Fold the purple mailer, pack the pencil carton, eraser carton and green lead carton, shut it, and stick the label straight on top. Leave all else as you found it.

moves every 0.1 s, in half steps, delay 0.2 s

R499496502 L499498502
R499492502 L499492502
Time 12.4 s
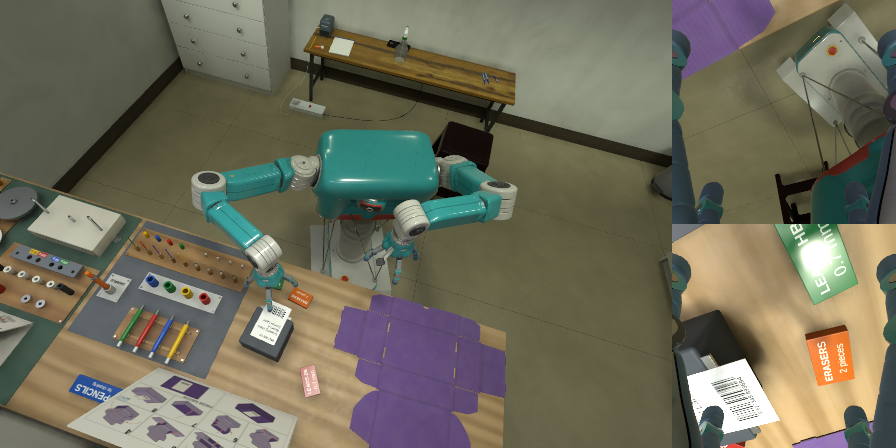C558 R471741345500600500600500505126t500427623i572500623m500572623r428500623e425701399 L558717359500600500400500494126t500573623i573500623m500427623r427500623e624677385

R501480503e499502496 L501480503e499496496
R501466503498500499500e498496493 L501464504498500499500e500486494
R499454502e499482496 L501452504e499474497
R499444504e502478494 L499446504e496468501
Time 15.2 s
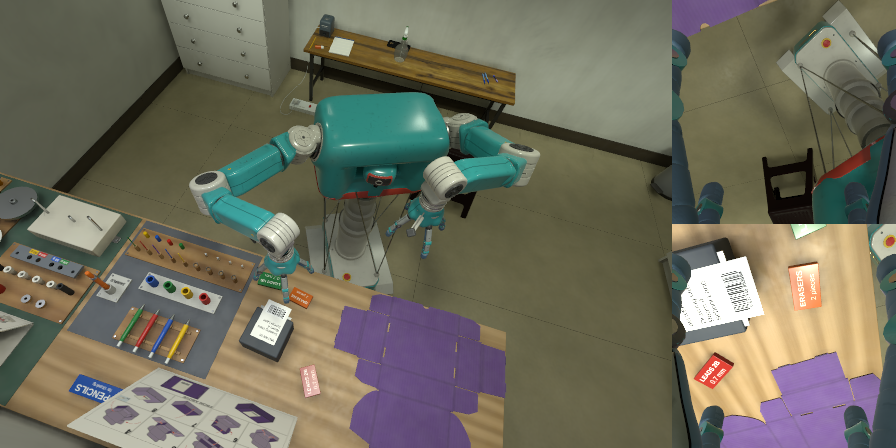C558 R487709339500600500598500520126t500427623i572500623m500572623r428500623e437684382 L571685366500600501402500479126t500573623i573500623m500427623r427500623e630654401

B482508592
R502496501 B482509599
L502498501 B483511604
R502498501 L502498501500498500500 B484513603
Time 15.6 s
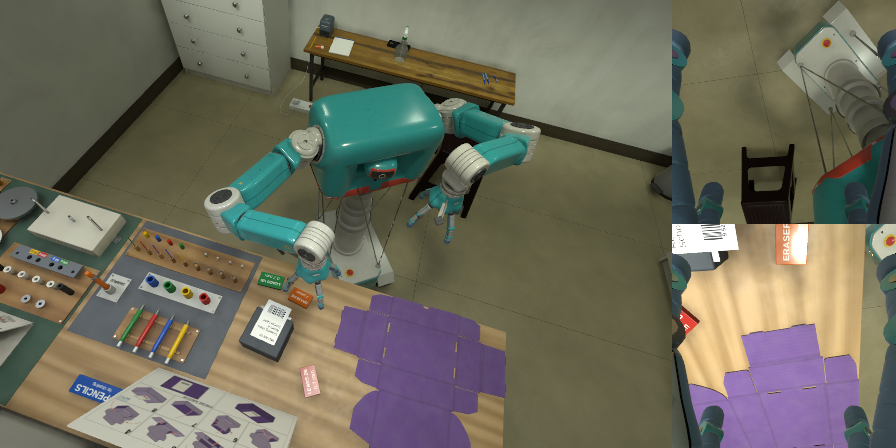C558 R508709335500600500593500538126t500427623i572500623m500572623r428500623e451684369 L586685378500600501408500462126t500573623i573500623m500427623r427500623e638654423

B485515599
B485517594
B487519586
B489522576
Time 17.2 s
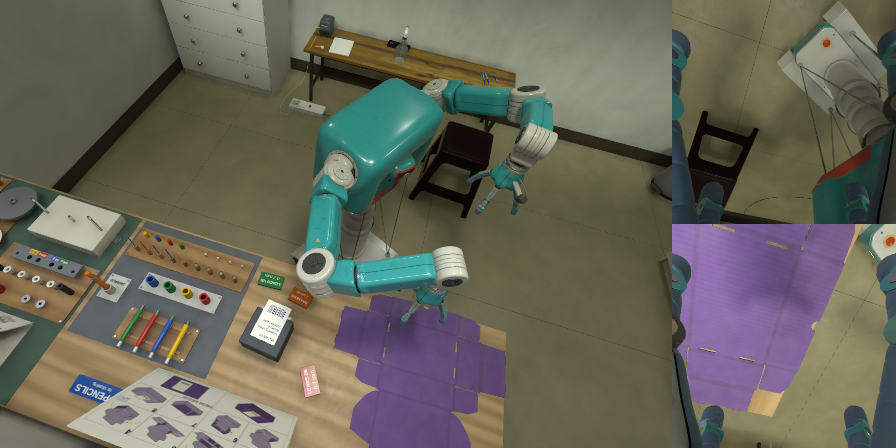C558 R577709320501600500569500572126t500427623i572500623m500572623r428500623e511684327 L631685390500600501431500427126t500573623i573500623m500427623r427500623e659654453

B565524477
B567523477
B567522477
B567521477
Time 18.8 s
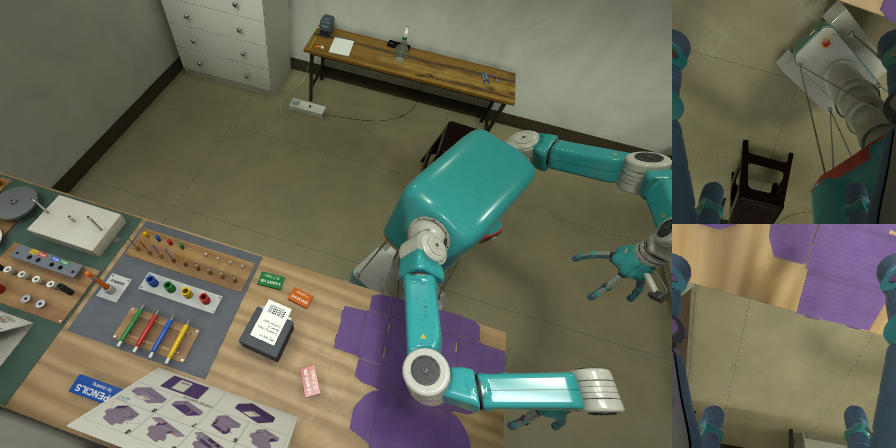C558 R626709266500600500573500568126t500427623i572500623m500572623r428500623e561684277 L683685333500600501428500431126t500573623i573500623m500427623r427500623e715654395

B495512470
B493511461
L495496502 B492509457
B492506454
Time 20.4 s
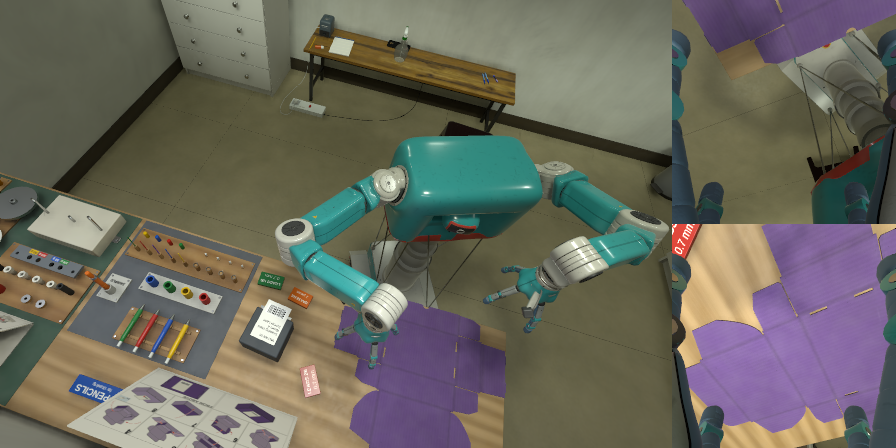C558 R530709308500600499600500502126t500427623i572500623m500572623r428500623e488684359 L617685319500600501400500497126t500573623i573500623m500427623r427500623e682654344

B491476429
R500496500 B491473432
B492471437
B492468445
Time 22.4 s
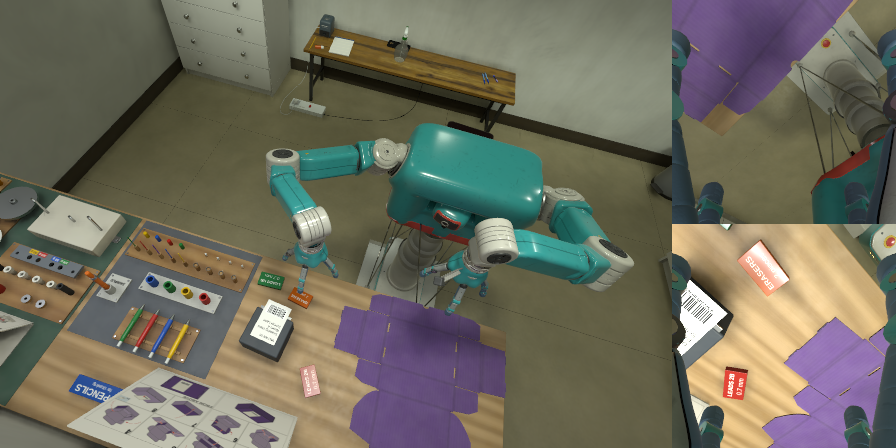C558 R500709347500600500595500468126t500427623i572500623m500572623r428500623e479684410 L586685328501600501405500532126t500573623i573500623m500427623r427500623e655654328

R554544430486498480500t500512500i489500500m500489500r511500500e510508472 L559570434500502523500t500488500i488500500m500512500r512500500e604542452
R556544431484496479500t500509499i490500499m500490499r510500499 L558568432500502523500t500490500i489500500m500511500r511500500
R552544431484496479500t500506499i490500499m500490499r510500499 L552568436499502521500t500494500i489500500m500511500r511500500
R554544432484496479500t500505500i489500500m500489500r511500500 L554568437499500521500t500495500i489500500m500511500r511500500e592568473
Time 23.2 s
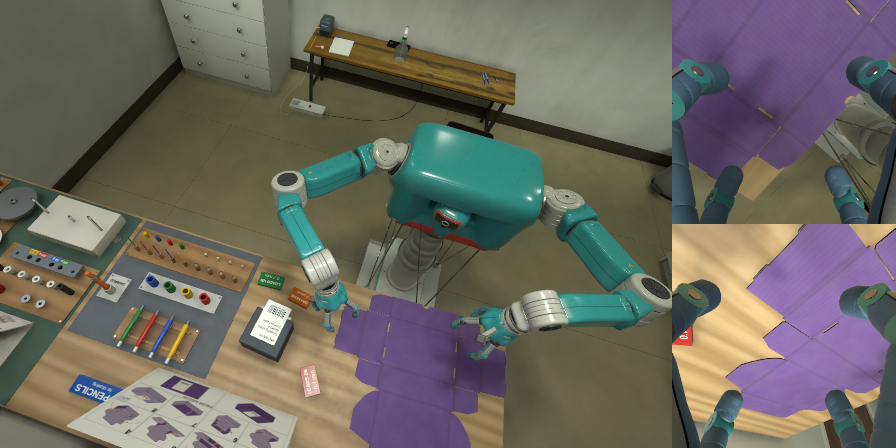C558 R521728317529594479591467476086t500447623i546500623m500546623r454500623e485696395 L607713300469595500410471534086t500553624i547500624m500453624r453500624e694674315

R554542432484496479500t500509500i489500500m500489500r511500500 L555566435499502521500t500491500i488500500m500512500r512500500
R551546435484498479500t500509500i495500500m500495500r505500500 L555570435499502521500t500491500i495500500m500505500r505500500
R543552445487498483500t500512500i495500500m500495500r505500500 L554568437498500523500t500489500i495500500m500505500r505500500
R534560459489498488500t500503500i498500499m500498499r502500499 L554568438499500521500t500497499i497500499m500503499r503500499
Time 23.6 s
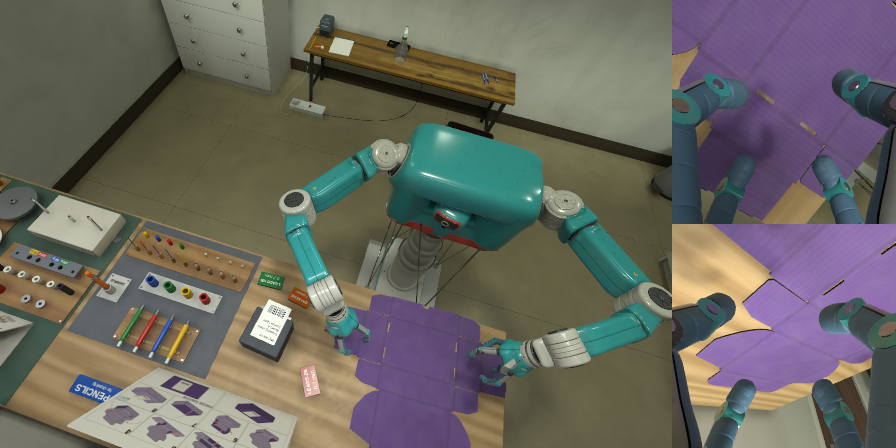C558 R533739302543585470586451483063t500458623i534500623m500534623r466500623e492707387 L618729286455589501417457535063t500542624i534500624m500466624r466500624e708688316

R519566477494498494500t500507499i486500497m500486497r514500497 L547572447498502518500t500493498i486500496m500514496r514500496
R507564492497500497500t500503500i499500500m500499500r501500500 L536576458499502515500t500496500i499500500m500501500r501500500
R500538500t500505500 L521576476499500508500t500493499i492500498m500508498r508500498
Rt500506499i496500499m500496499r504500499 L507570492t500485496i484500494m500516494r516500494
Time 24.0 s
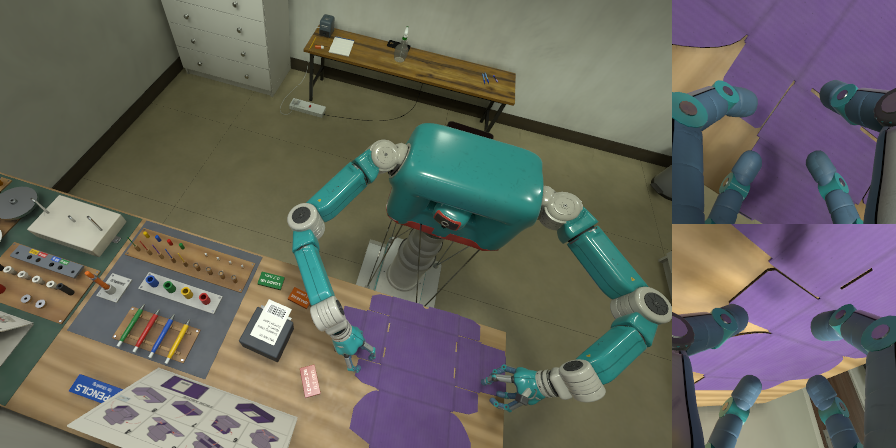C558 R537753296548581467583445486047t500466623i527500622m500527622r473500622e497716384 L627745273443582501424446536047t500534622i527500622m500473622r473500622e715700319

R499496504t500502501i503500501m500503501r497500501 L500542500t500499501i504500501m500496501r496500501
Rt500500501 L499512504t500503502
hold
Ri502500500m500502500r498500500
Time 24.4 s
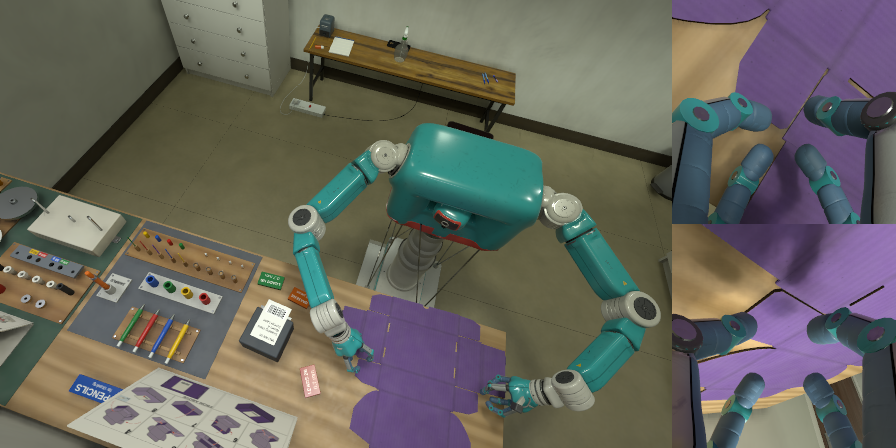C558 R537755296548581467583445486047t500469623i530500623m500530623r470500623e497717384 L628755272442581500424445536041t500529623i526500622m500474622r474500622e715705319

Lt500501500
hold
L499494502i501500500m500499500r499500500
R501494503
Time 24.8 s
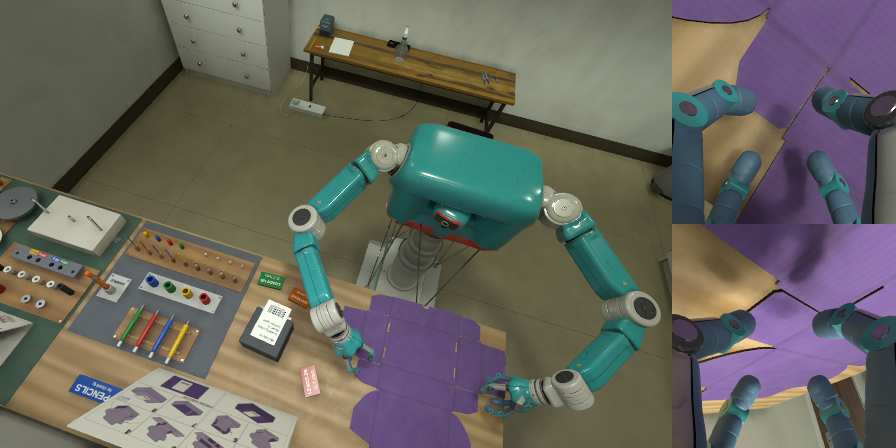C558 R537755296548581467583445486050t500468624i531500623m500531623r469500623e497717384 L628755272442581500424446535049t500531623i531500623m500469623r469500623e715705320

L499494502
hold
L501496503
hold
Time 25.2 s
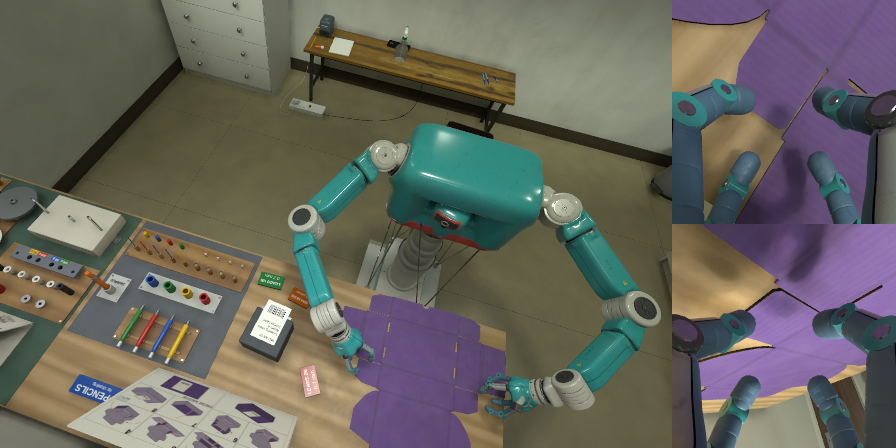C558 R537754296548581467583445486050t500468624i532500623m500532623r468500623e497717384 L628754272442581500424446535050t500531623i532500623m500468623r468500623e715705319

R499504502 L501504503
R499520504 L499520504
R501530504 L497530503
R501526504 L499526504
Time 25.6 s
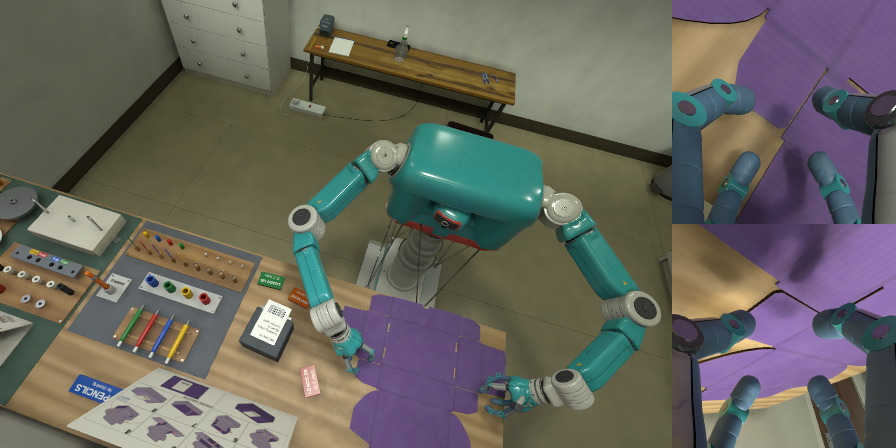C558 R537756296548581467583445486050t500468624i532500623m500532623r468500623e497718385 L628756273442581500424445535050t500531623i532500623m500468623r468500623e715706320

R501518504 L501520504
R501516504e497500503 L502518505
R507512524e486504516 L506514519
R518510564t500497500e466512547 L513508553
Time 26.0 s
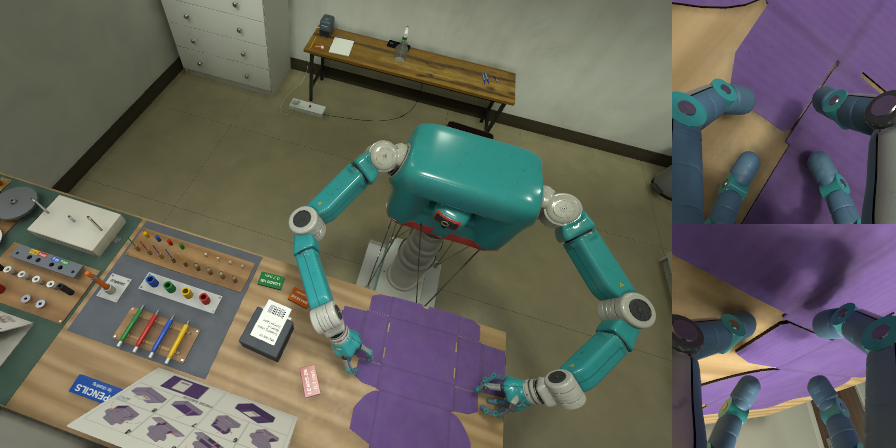C558 R537761297548581466583445487047t500471623i532500623m500532623r468500623e497719385 L628761273442581500424446536048t500531623i532500623m500470623r468500623e714708320

R522506588e456512565 L517504576m500495502
R520504586t500492502 L517502572m500493502
R519504572t500492502 L514504556m500492502
R516504567t500491502 L512504551m500492502
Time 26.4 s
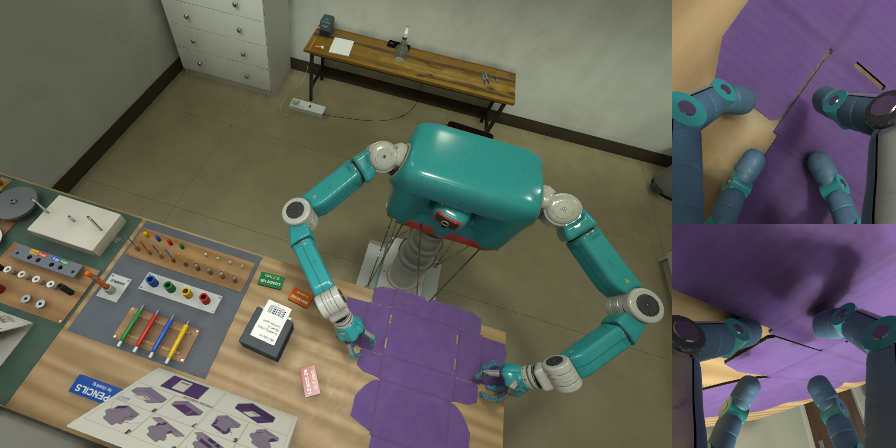C558 R541762311548581466583446487045t500473622i532500623m500532623r468500623e489721396 L631762285442581499424446536045t500531623i532500623m500473622r468500623e723707324

R516504569t500490503 L513504553m500490503
R516504569t500490503 L513504553m500489503
R517506561t500490503 L511504546502500501500m500489503
R512508545t500490502 L509504535m500488503
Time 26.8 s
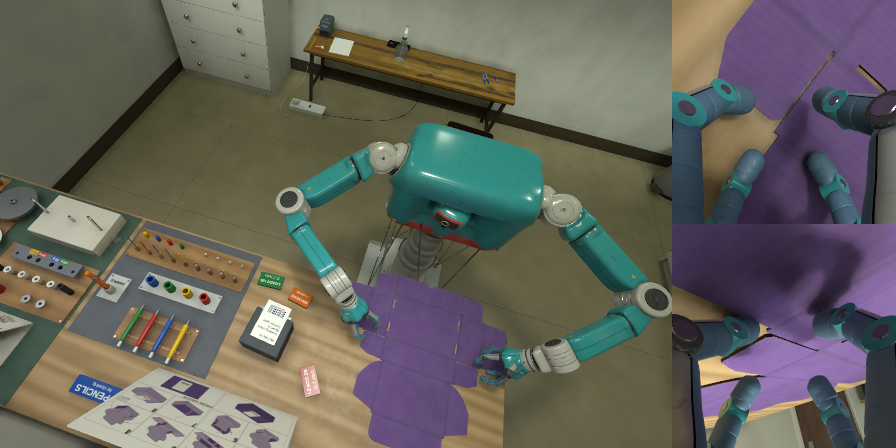C558 R544761324548581466583446487047t500471622i532500623m500532623r468500623e484721405 L633762295442581499424446536046t500531623i532500623m500472622r468500623e729705327

R508502526t500489502 L505500521
R499492508t500489503 L501490504m500488502
R497478497t500489503 L498478495m500488502
R496464492 L497464490m500490501e498478495
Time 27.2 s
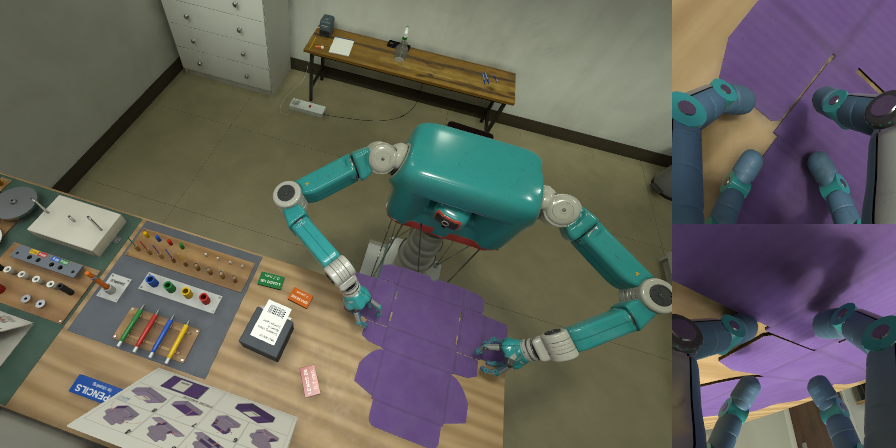C558 R546761329548581467583446487050t500468623i532500623m500532623r468500623e483720409 L634761299441581500424445536049t500531623i532500623m500468624r468500623e731704329

R498450495t500499500 L498448493m500500499
R499436502t500506498 L501436503m500506499
R502442505t500508498 L502442507m500508499
R502468505 L502466505
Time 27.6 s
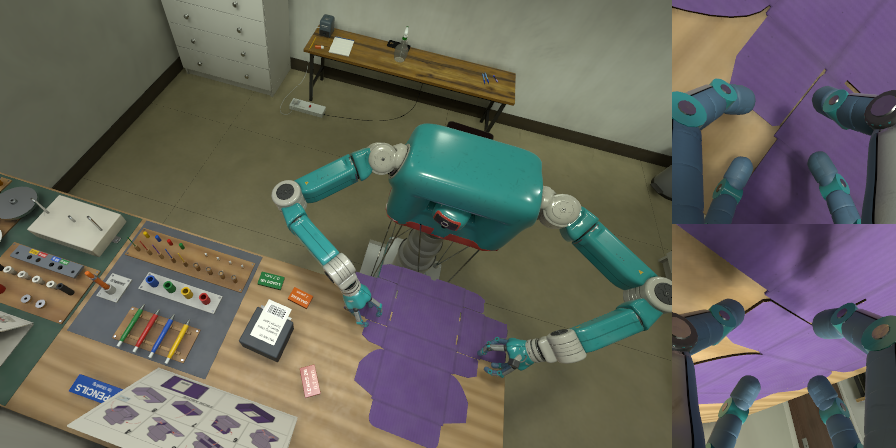C558 R545751328548581467583445486056t500462624i532500623m500532623r468500623e482716407 L634751298442581500424445535055t500531623i532500623m500463624r468500623e731698328

R501490503
hold
hold
hold
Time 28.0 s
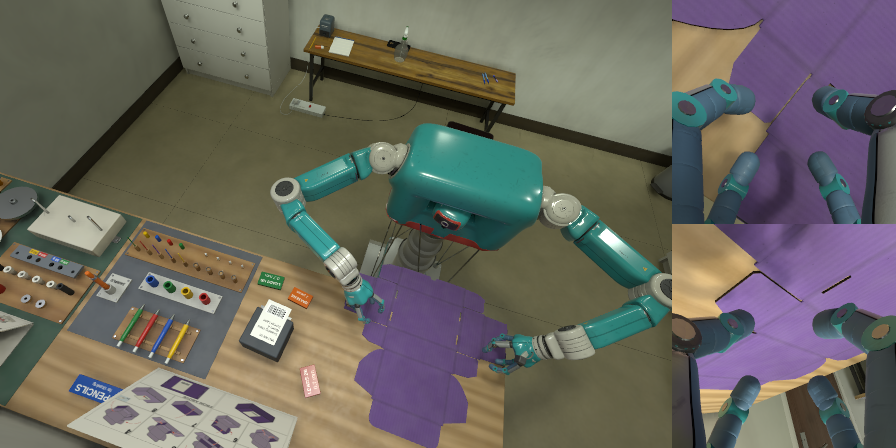C558 R545747329548581467583445486050t500468623i532500623m500532623r468500623e481714407 L634748298441581500424445535050t500531623i532500623m500468624r468500623e731696328

hold
hold
L499500502
hold
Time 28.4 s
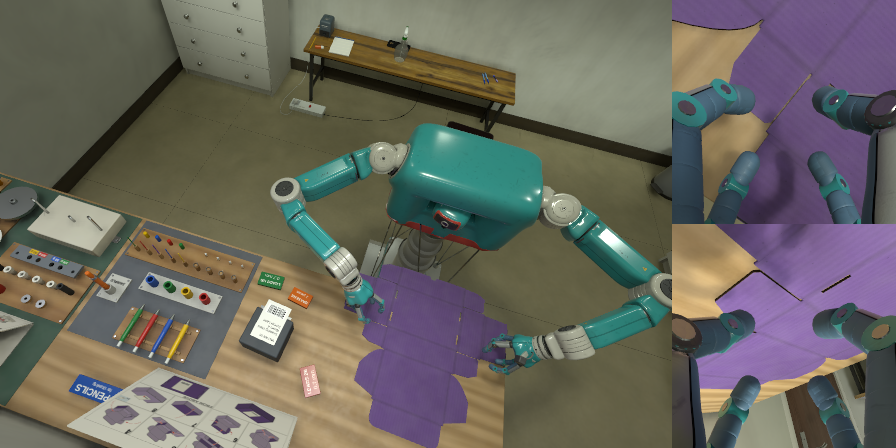C558 R545747329548581467583445486050t500468623i532500623m500532623r468500623e481714407 L634748298441581500424445535050t500531623i532500623m500468624r468500623e731696328

L500498500
hold
hold
B492500498
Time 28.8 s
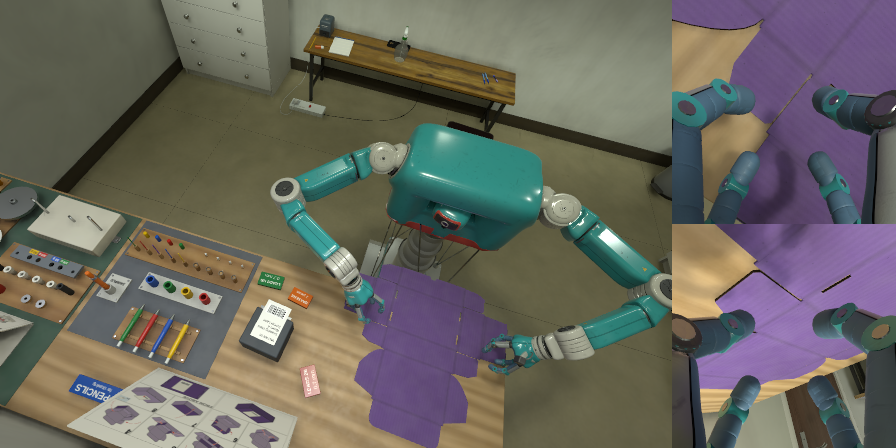C558 R545747329548581467583445486050t500468623i532500623m500532623r468500623e481714407 L634748298441581500424445535050t500531623i532500623m500468624r468500623e731697328

B477500493
B462500488
B455501484
B456501482
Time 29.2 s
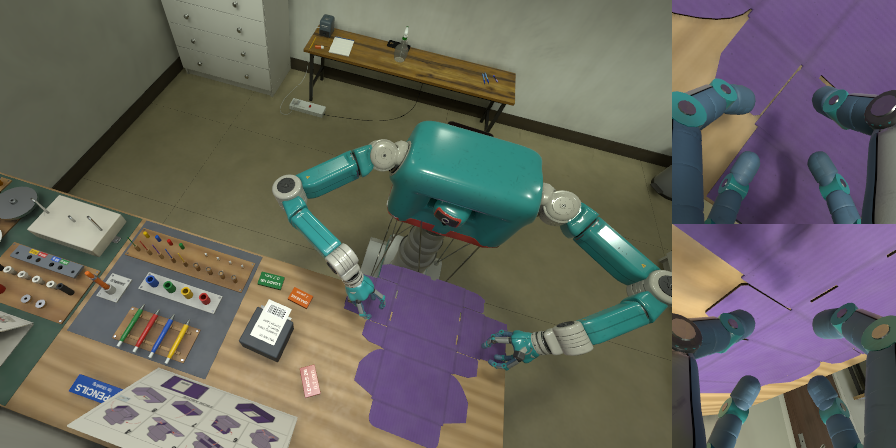C558 R548747338548581467582445486050t500468623i532500623m500532623r468500623e484714417 L636748306441581501425445536050t500531623i532500623m500468624r468500623e734697336

B464500484
B478500489
hold
hold
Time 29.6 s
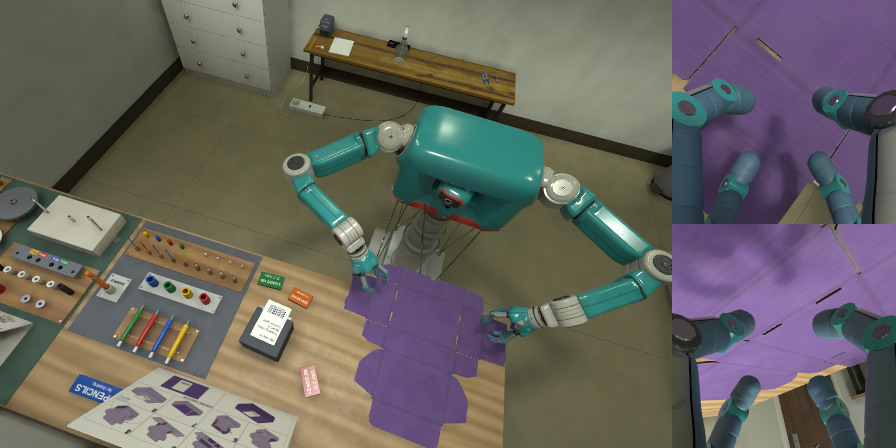C558 R550747354547581465582445483050t500468623i532500623m500532623r468500623e489714434 L638747320441581502426445538050t500531623i532500623m500468624r468500623e736697346

L499500497
hold
hold
hold
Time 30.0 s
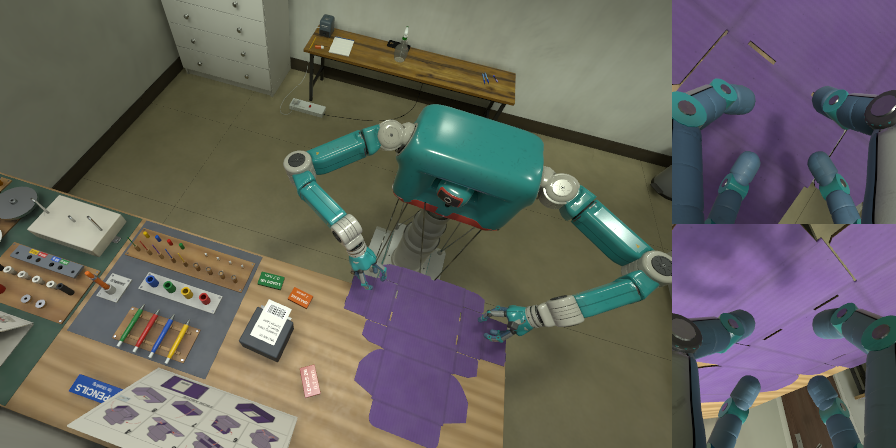C558 R550747355547581465582445483050t500468623i532500623m500532623r468500623e489714436 L636748320441581503426445539050t500531623i532500623m500468624r468500623e735697346

hold
hold
R507498505502504501500t500499500i501500500m500501500r499500500 L501496496501498503500 B500500500
R538502513510518508500t500491500i510500500m500510500r490500500 L498498463510486514500t500503500i503500500m500497500r497500500
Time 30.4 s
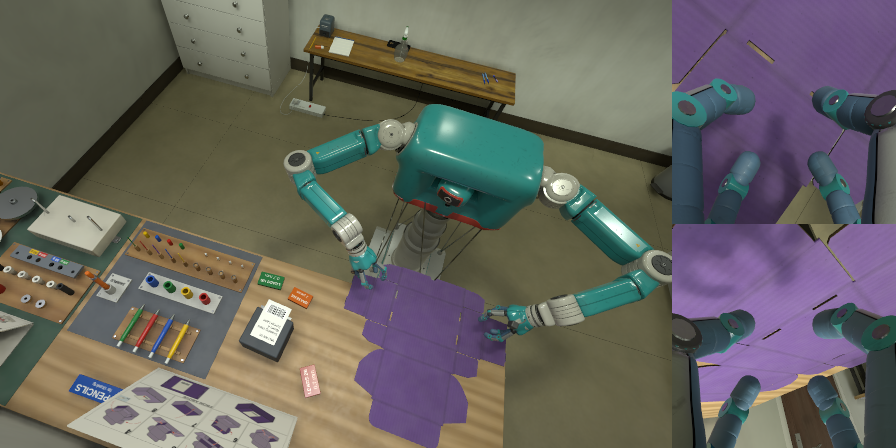C558 R549747355547581465582445482050t500468623i532500623m500532623r468500623e489714436 L636748320441581503426445539050t500531623i532500623m500468624r468500623e735697346

R573506522521534514500t500490500 L495498430518472526500
R591508526524544517500 L495500413521466531500
R590510528526546518500t500497500 L494500409522466533500
R589510530526546516500 L492498410522464533500
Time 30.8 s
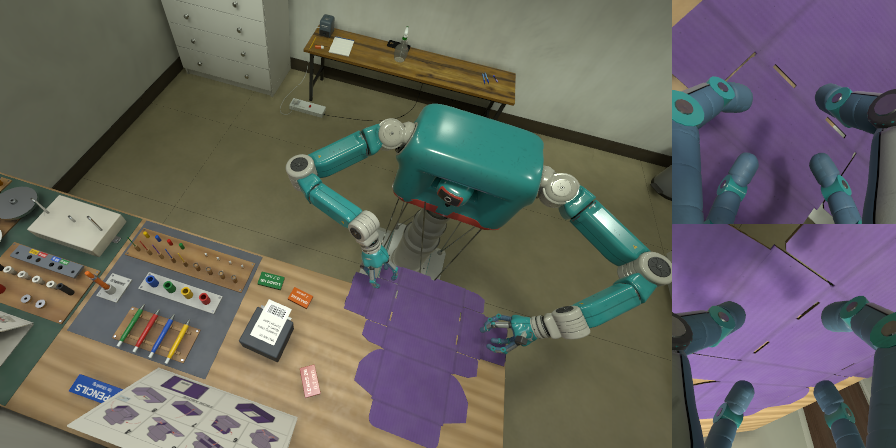C558 R562749358532589466580455459067t500459623i540500623m500540623r460500623e493713426 L635748307430571501430431520055t500534623i534500623m500466624r466500623e734702346

R592510528526546516500 L494498411523464531500
R591510526526546516500 L493498413523464531500
R589510525526546516500 L493498413522464533500
R586516526524544517500e603498424 L491498412520464533500
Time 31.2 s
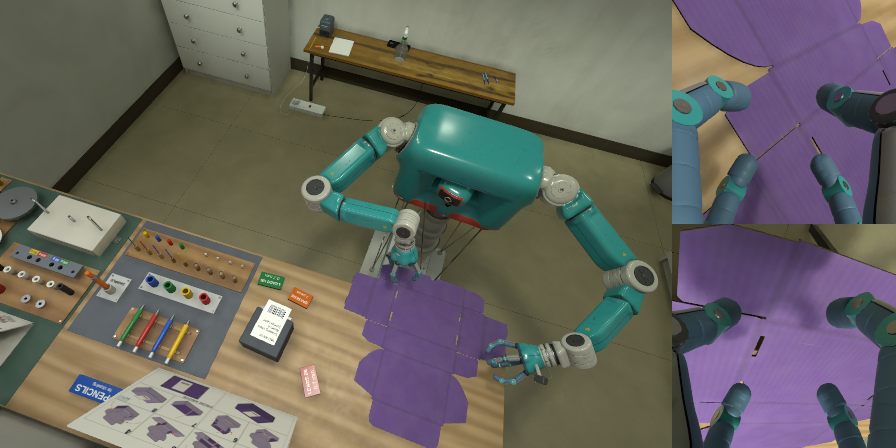C558 R581752364512597477565475428069t500458623i541500623m500541623r459500623e510714405 L632747288416553491448415490056t500534623i535500623m500465624r465500623e729712344

R578526526522538514500e594488440 L490502414521466531500
R548540515514524509500e558498469 L485510429518472526500
R521548507508512503500 L476520447517478519500
R505544504 L468532472512486508500
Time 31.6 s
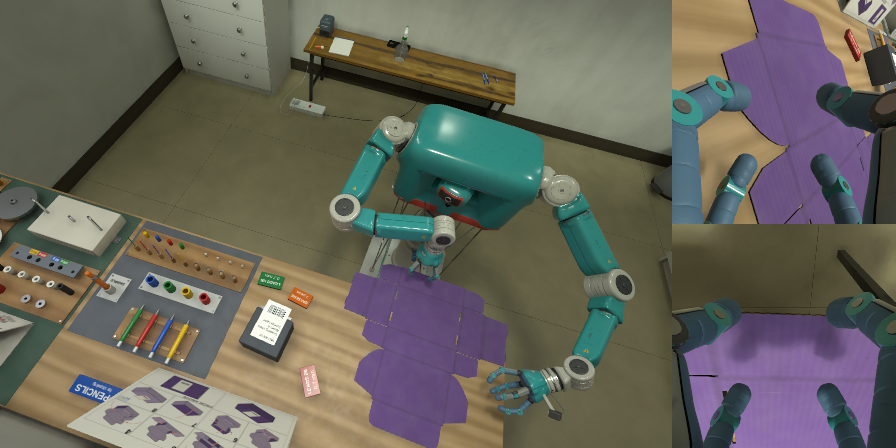C558 R596758368497600491545493411069t500458623i541500623m500541623r459500623e528713392 L630748269410536477473410466056t500534623i535500623m500465624r465500623e718721342

R501532503 L467536491508494503500
R501524503 L481524500
R501520503 L495506502
R500520500
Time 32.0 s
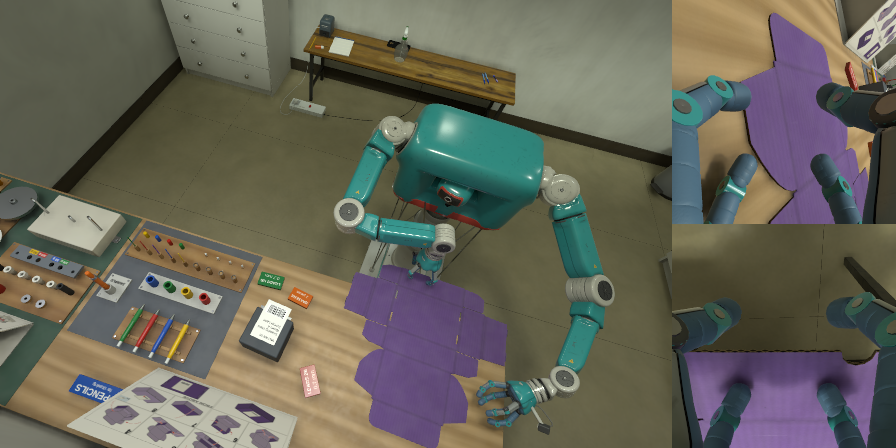C558 R596767369497600492543494410069t500458623i541500623m500541623r459500623e529717393 L623755265410534474479412458056t500534623i535500623m500465624r465500623e709725341

R500518500 L501498503501500498500
R499512502
hold
hold
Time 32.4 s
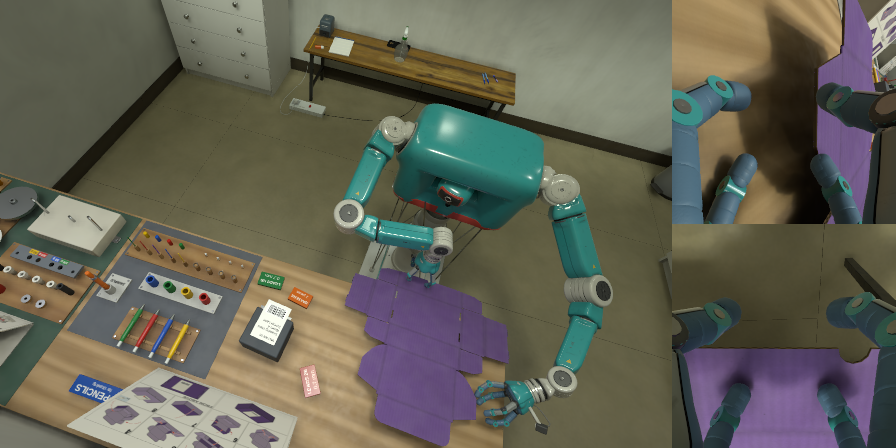C558 R596770369497600492543494410070t500458623i541500623m500542623r459500623e529719394 L623755265410535474478412458056t500534623i535500623m500465624r465500623e709725341

hold
L487488506497500501500t500494500i495500500m500506500r505500500
L475482510495502502500
L467484514t500494500i495500500m500506500r505500500
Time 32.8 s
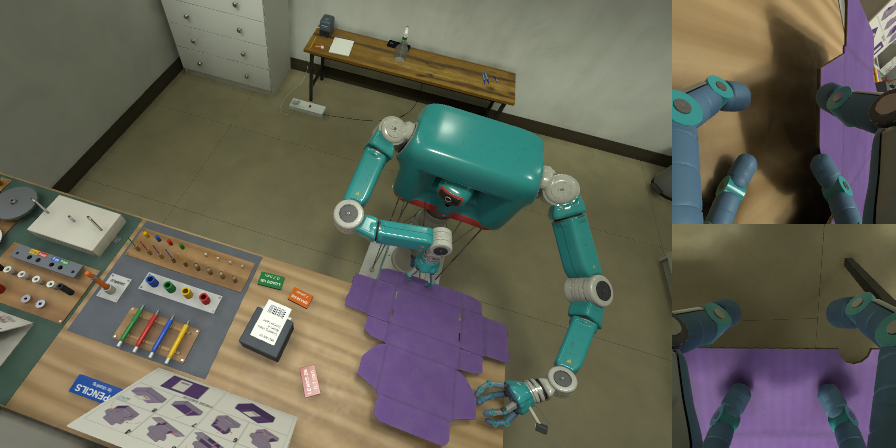C558 R596771369497600492543494410070t500458623i541500623m500542623r459500623e529719394 L623755266410535474478412458054t500533623i534500623m500466624r466500623e709725341

L466490513t500494500i495500500m500506500r505500500
L466494513t500494500i495500500m500506500r505500500
L467496514t500494500i495500500m500506500r505500500
L480498510t500494500i495500500m500506500r505500500
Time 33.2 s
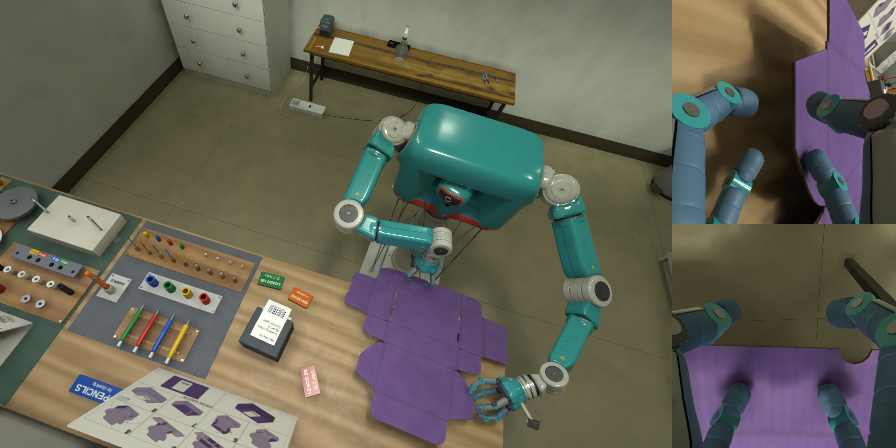C558 R596771369497600492543494410070t500458623i541500623m500542623r459500623e529719394 L615753268409533475479411460038t500525623i528500623m500474624r473500623e707725340

Lt500495500i495500500m500506500r505500500
Rm500500501 Lt500494500i495500500m500506499r505500500
Lt500494500i495500500m500507499r505500500
Lt500494500i495500500m500506500r505500500
